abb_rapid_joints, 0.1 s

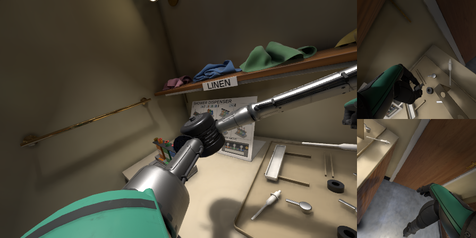R joints 37 54 -10 144 47 -101 47, 448 -217 93, 0 0 -100, 100 1 0, 96, tips 15 -12 123, 21 106 124, 4 106 125, -13 107 122, -28 104 102. L joints 110 40 -75 97 56 -100 60, 626 180 186, -4 15 -99, -97 -26 -1, 2, tips 15 -34 124, 16 -58 126, 7 -45 63, -10 -43 57, -22 -42 51. Torso joints 121. Base. Head 67 9. Camera 177 86 438, 32 91 -27, 88 -39 -27
T_ROB_R: MoveAbsJ [37.2,54.4,-9.7,143.8,47.4,-101.3,46.5], vmax, fine, tool0;
T_ROB_R: g_MoveTo 96.0;
T_ROB_R: Set_thumb [15.0,-12.0,123.1];
T_ROB_R: Set_index [21.1,105.6,124.2];
T_ROB_R: Set_middle [4.0,106.3,125.3];
T_ROB_R: Set_ring [-12.5,106.7,121.6];
T_ROB_R: Set_little [-28.1,104.4,102.2];
T_ROB_L: MoveAbsJ [110.3,40.0,-74.6,96.9,55.9,-99.8,60.4], vmax, fine, tool0;
T_ROB_L: g_MoveTo 1.9;
T_ROB_L: Set_thumb [15.2,-34.4,124.2];
T_ROB_L: Set_index [15.7,-58.1,125.8];
T_ROB_L: Set_middle [6.6,-44.6,63.3];
T_ROB_L: Set_ring [-9.8,-42.5,56.6];
T_ROB_L: Set_little [-21.9,-41.6,51.3];
Set_torso [121.5];
Set_base [0.0,0.0,0.0];
Set_head [67.0,9.5];

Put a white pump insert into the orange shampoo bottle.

T_ROB_R: MoveAbsJ [37.1,54.4,-9.8,143.8,47.2,-101.3,46.5], vmax, fine, tool0;
T_ROB_L: MoveAbsJ [110.0,51.8,-67.6,104.4,61.9,-100.4,63.8], vmax, fine, tool0;
T_ROB_L: g_MoveTo 0.3;
T_ROB_L: Set_thumb [16.2,-45.6,120.8];
T_ROB_L: Set_index [17.4,-46.8,122.2];
T_ROB_L: Set_middle [6.5,-44.6,63.2];
T_ROB_L: Set_ring [-9.8,-43.4,55.8];
T_ROB_L: Set_little [-21.6,-41.6,51.1];
Set_base [0.0,0.1,0.0];
Set_head [66.9,9.5];
